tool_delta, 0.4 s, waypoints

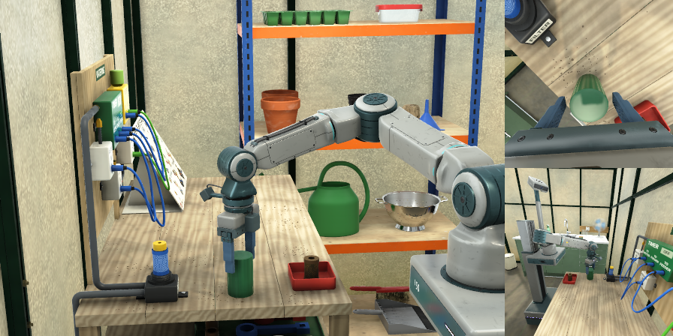R -38 571 1448, 1 100 1, 49 -1 87, 80. Base. Camera 650, 0 24 97, 100 2 0

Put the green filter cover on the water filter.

R501499512500500500500
